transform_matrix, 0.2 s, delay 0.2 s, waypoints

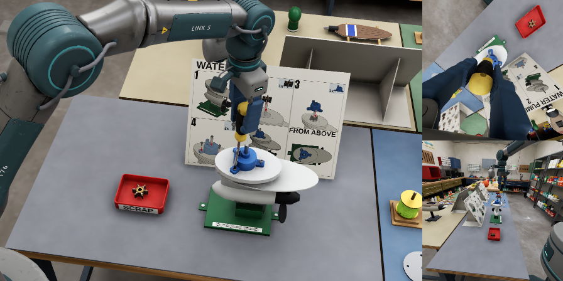R 604 -261 366, 0 -1 -100, 57 82 -1, 31. Base. Camera -182 -582 1192, 61 30 -73, 47 -88 3
matrix: -0.823 0.568 -0.004 0.604 0.568 0.823 -0.010 -0.261 -0.002 -0.010 -1.000 0.366; gripper: 0.031
base: 0.000 0.000 0.000

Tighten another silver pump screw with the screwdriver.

matrix: -0.852 0.524 0.000 0.604 0.524 0.852 -0.009 -0.261 -0.005 -0.008 -1.000 0.370; gripper: 0.000
